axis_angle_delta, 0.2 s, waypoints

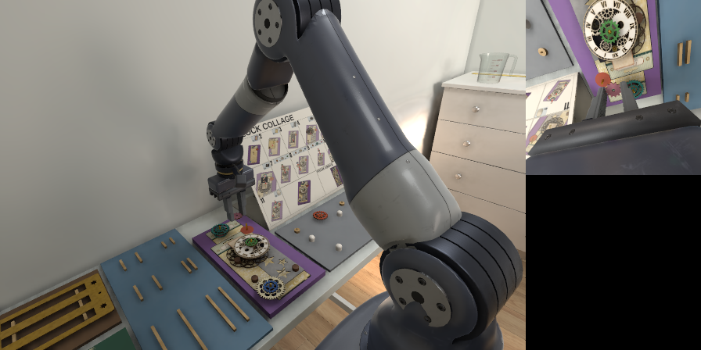R 562 -28 87, -1 -1 -100, -1 100 -1, 27. Base. Camera -15 310 537, 71 -54 -46, -63 -77 -7

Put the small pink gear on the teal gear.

position: 3.3 3.1 -0.8; rotation: 0.63 -0.76 0.14 0.4; gripper: 0.0
base: 0.0 0.0 0.0
